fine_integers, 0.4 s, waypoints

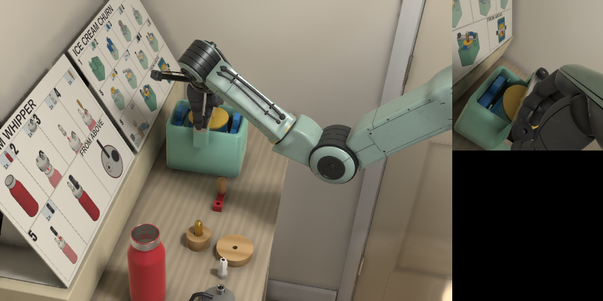R 717 -95 194, 1 -2 -100, 22 -98 2, 34, tips 19 29 149, 30 82 150, 8 82 149, -13 49 72. Camera 184 1074 1068, 29 -74 -60, -92 -40 4
71667,-9464,19427,30995,3419,173,3359,1946,2895,14859,3047,8175,14975,777,8152,14911,-1340,4931,7233

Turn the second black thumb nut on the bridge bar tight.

71556,-9464,19407,28687,12246,276,3405,1963,2923,14869,3045,8182,14974,777,8220,15011,-1340,4892,7822
